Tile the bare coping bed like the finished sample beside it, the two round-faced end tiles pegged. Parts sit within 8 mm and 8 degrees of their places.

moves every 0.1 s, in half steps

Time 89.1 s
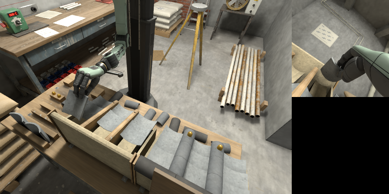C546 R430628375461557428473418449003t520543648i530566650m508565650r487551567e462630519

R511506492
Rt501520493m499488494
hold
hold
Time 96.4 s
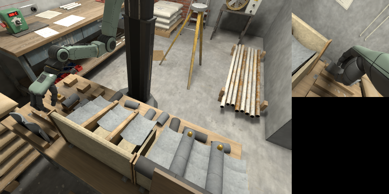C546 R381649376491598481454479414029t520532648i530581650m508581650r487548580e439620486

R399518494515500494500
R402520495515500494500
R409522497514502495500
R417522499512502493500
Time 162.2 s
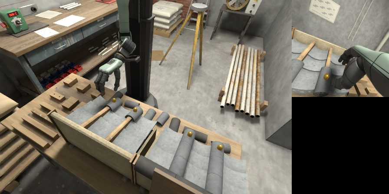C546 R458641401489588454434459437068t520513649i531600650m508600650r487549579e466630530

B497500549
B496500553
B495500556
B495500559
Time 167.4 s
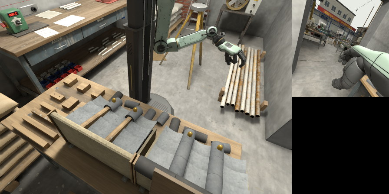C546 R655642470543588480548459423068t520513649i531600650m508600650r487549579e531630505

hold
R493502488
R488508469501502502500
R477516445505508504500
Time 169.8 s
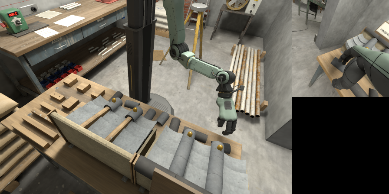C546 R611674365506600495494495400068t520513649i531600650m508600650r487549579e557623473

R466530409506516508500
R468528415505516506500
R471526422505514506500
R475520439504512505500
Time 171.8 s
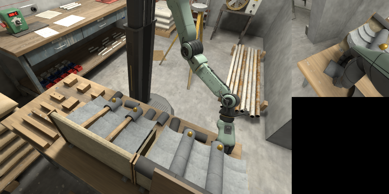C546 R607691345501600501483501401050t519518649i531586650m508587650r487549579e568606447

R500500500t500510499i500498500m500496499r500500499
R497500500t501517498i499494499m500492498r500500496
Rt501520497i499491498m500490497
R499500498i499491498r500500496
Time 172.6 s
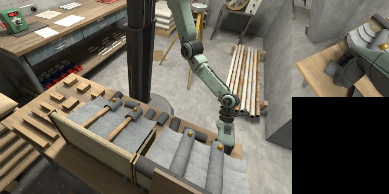C546 R607691345501600501483501401046t519521649i530586650m508586650r487549572e568605446

Rr500501497
hold
Rr500501497
R500500500
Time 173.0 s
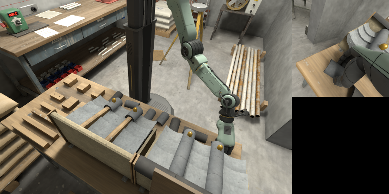C546 R606691345501600501483501401046t519521649i530586650m508586650r487551568e568605446

R500492500
R500482503
R500464510498494501500
R498450521498488504500
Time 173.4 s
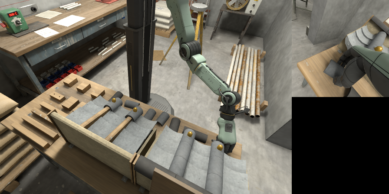C546 R606686346500600501486501401045t519521649i530585650m508586650r487551568e566608449

R491444529498486504500
R485444533498484504500
R479444535498482504500
R463442534498480504500
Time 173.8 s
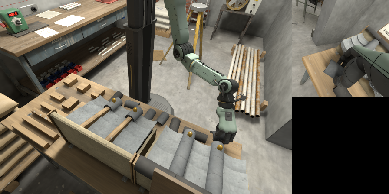C546 R602673353497600498499498400045t519521649i530585650m508585650r487551568e560617460

R446438532498478507500
R430440526498476507500
R418444520498476507500
R406452514498474507500
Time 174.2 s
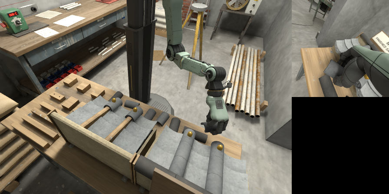C546 R586660359493600494517495402045t519521649i530585650m508585650r487551568e551623469

R403456509499474508500
R400460506499474508500
R401462503498474507500
R400468501498474507500
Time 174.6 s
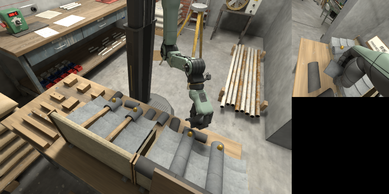C546 R564652360490599490537494407045t519521649i530585650m508585650r487551568e542625472

R398468500498474507500
R398470500498476507500
R398472500499476508500
R397476498499474508500
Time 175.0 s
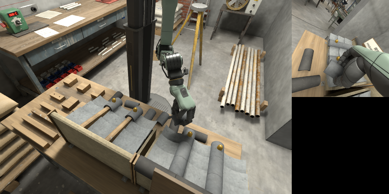C546 R544646360487598486553495415045t519521649i530585650m508585650r487551568e534624470

R397480498499474508500
R396484497500474507500
R396486497499472506500
R396490497499472506500
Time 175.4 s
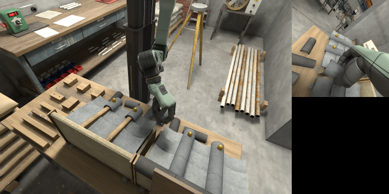C546 R519642359486597481572496430045t519521649i530585650m508585650r487551568e525621464

R394496498500474507500
R393500496500474507500
R395504495498474507500
R398506495499478506500
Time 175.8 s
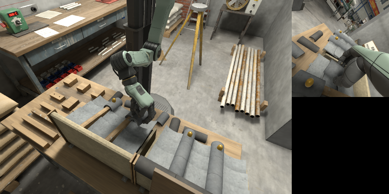C546 R495643357486596477584499446045t519521649i530585650m508585650r487551568e513615457

R402510495499484506500
R419510495500490503500
R443510497
R470504500
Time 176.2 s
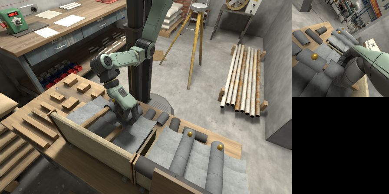C546 R479645356487596476588500452045t519521649i530585650m508585650r487551568e503609452

R490500500
R500498500
hold
hold
hold
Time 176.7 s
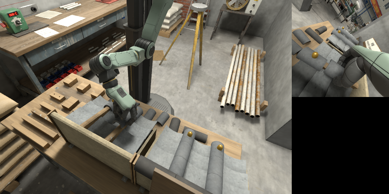C546 R478645356486596476587500451045t519521649i530585650m508585650r487551568e502608451

hold
R504498502t500521496m500490497r500501500
hold
hold
R500500500
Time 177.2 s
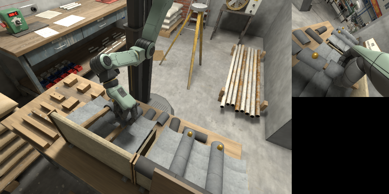C546 R479645356486596476587501451045t519521649i530585650m508586650r487552568e502609452

R502506496502500503500
R504514492505502504500
R503522490
R500526493501500502500
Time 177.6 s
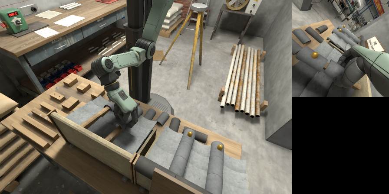C546 R479648355484596478587503451045t519521649i530585650m508586650r487552568e503608450

R498522497
R499514498
R500508500
hold
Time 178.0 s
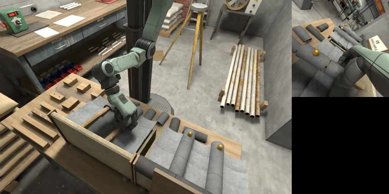C546 R479652354484596478587504451045t519521649i530585650m508586650r487552568e503608450

hold
hold
R500500500t501510499i500495500m500495499
R500502500t501500500i500499500m500499500
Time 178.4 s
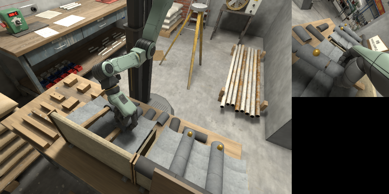C546 R479652354484596478587504451046t519521649i531586650m508586650r487552568e503608450

Rt500499500i500501500m500501500
hold
Rt499500500i500501500m500501500
Rt500499500i500501500m500501500
Rt500495500i500505500m500505500r500500501
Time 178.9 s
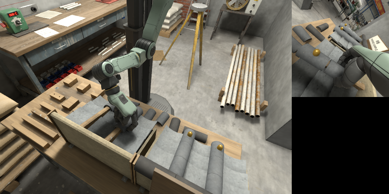C546 R479652354484596478587504451051t519518649i531588650m508588650r487552568e503608450

Ri500508500m500508500r500498505
Rt500499500i500506500r500497508
R500496500t501502500i500502500m500502500r500497508
R502488503t501499500i500503500m500503500r500499506
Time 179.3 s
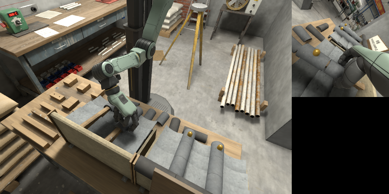C546 R479652354484596478587504451060t519516649i531595650m508595650r487548577e503608450

R506476508t500496500i500505500m500504500r500500504
R513460518502502499500t500496500
R526450533505502496500t500498500
R549458551508504494500
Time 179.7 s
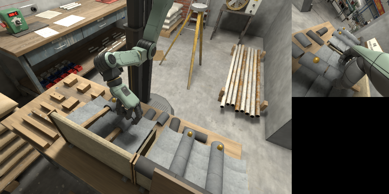C546 R483643360485597480586503450068t519512649i531599650m508599650r487549579e504610452

R571478560511506495500
R582504559511506495500
R585524552511506495500
R584542547510504493500
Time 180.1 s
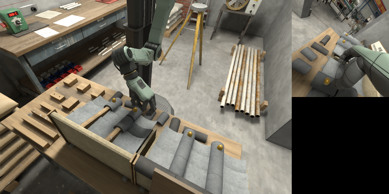C546 R501645373487598488584504446068t519512649i531599650m508599650r487549579e514618462

R578556542510504493500
R568570535510504490500
R561580530509504491500
R555586524509504491500
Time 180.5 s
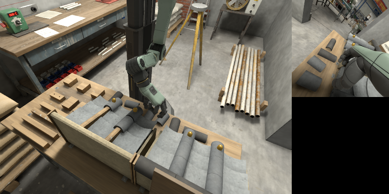C546 R516661381493600495583503444068t519512649i531599650m508599650r487549579e522624472

R550588521507506490500
R547588520506504491500
R539578519505504494500
R528556514504502495500
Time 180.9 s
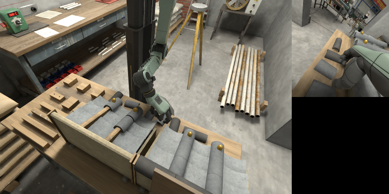C546 R526679385499600501581502441068t519512649i531599650m508599650r487549579e527627479

R517534510
R507514502
R503504500500502500500
R500500500
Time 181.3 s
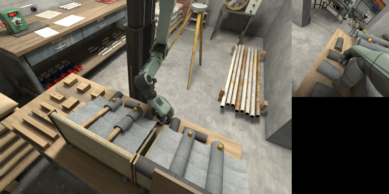C546 R528682386500600501580501440068t519512649i531599650m508599650r487549579e528627480

hold
R500504500t500503500i500497500m500497500
R501514502t500505500i500495500m500495500
R502524503499498498500t500505500i500495500m500494500
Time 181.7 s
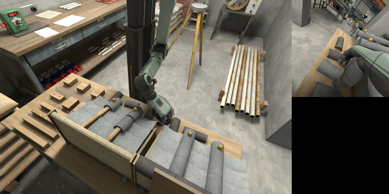C546 R528684386500600501580501441061t519516649i531596650m508595650r487549579e528627481

R502532503t500504500i500495500m500494500
R500534500t500504500i500495500m500494500
R500526500t500504500i500495500m500494500
R500516500t500504500i500494500m500494500
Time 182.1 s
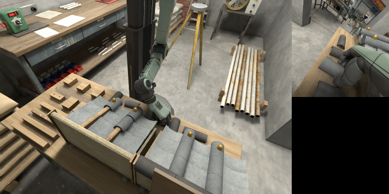C546 R528691386500600501581500441049t520521649i531589650m508588650r487549579e527627480

Rt500504500i500494500m500499500
Rt500501500i500499500m500498500
Rt500509498i499496499m500495498r500500499
Rt501516497i499493498m500491497r500500496
Rt502520496i499491498m499490497
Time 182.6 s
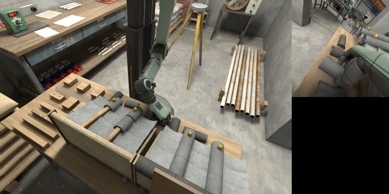C546 R528691386500600501581500441046t519522648i530587650m508587650r487549577e528627481

Rr500500496
R500498500i499490498m499489497r500500497
R500490500r500500497
R497474500r500501497
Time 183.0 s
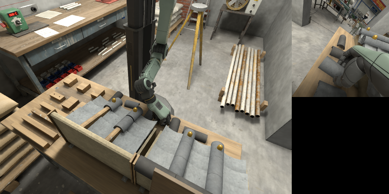C546 R528689386500600501581500441045t520522649i530587650m508586650r487549573e528627481

R496448501497500502500
R487424502495498504500t501520496r500501497
R475410506496496505500
R461402504496496505500t500520496r500501497
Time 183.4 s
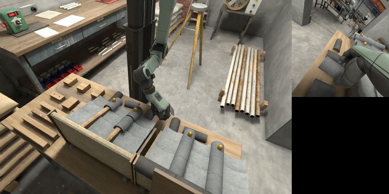C546 R524672387497600497582501442045t520522649i530587650m508586650r487550569e527627482

R450404502495494504500
R437410502495494504500
R427418499495496506500
R419428495495496506500
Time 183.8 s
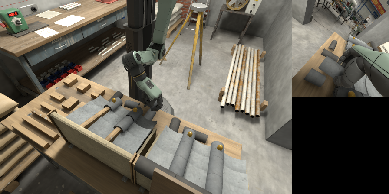C546 R509654387493599492584501445045t519522648i530587650m508586650r487551568e522626477

R411440486496496505500
R405454478495496504500
R401464473494496505500
R399474470492496506500
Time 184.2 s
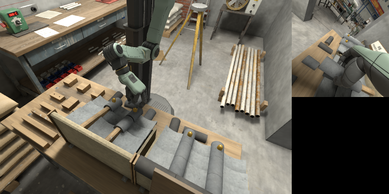C546 R488644381491599487585501448045t519522648i530587650m508586650r487551568e511620467

R398480468492496506500
R398486468492496506500
R398492468491496504500
R400498469491498504500
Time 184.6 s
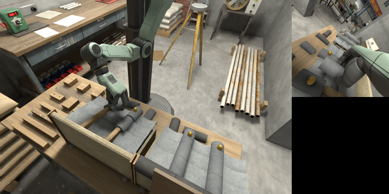C546 R465642374489597480587500451045t519522648i530586650m508586650r487551568e497611459

R402502470492498506500
R411506476492498506500
R435504483
R462502488498500504500
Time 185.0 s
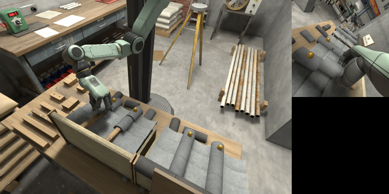C546 R448643369487596476588500452045t519522648i530586650m508586650r487551568e486602454

R484500495
R497500500498500501500
hold
hold
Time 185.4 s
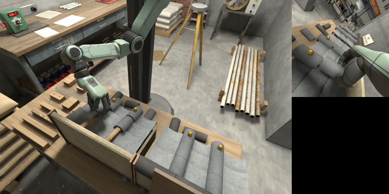C546 R447643368486596475588500452045t519522648i530586650m508586650r487551568e485600453

R501508494506498501500
R502516489509494499500
R502522489
R499526496503498500500
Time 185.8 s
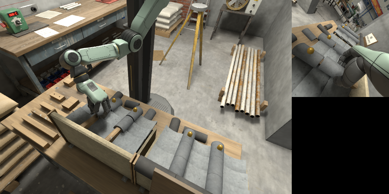C546 R447648367488597479589501455045t519522648i530586650m508586650r487551568e484597450

R499522498
R499512498
R500506500
hold
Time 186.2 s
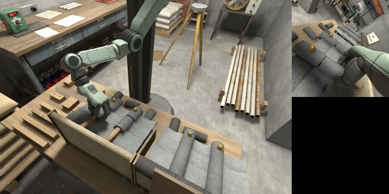C546 R447650366487597479589502455045t519522648i530586650m508586650r487551568e483597450

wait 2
R500500500t500515498i500493499m500493499r500501500
R500502500t500505500i500498500m500498500
Rt500499500i500501500m500500499r500499500
Rm500500499r500499500
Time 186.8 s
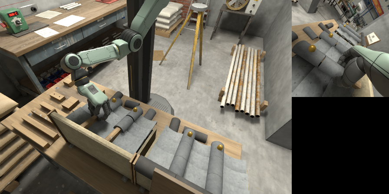C546 R447650366487597479589502455047t519521649i531587650m508587650r487551568e483597450

Ri500501500m500501500
Rt500499500i500501500
Rt500497500i500503500m500503500
Rt500495500i500506500m500507500r500499503
Rt500497500r500499506
